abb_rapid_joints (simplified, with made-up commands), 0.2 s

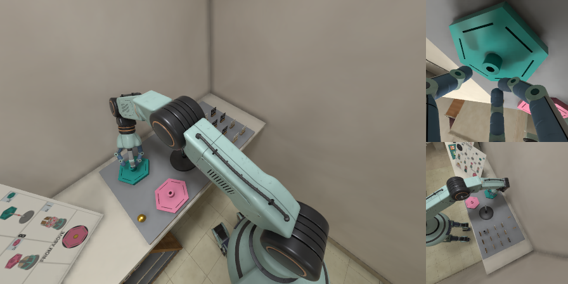R joints -25 53 54 24 84 141, 468 354 924, -46 29 -84, -53 -85 0, 27, tips 0 -45 147, 8 5 147, -8 5 146. Torso joints 259. Base. Camera 39 176 1498, 52 -27 -81, -46 -89 0
MoveAbsJ [-25.1,53.4,54.1,23.8,84.0,140.9], v10, fine, tool0;
g_MoveTo 27.3;
Set_thumb [0.0,-45.4,146.8];
Set_index [8.3,5.4,147.0];
Set_middle [-8.2,5.0,146.3];
Set_torso [258.9];
Set_base [0.0,0.0,0.0];

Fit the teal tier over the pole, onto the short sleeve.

MoveAbsJ [-25.1,54.1,54.3,23.8,83.3,140.5], v20, fine, tool0;
g_MoveTo 27.7;
Set_thumb [0.0,-45.3,147.0];
Set_index [8.3,5.3,147.0];
Set_middle [-8.1,4.9,146.2];
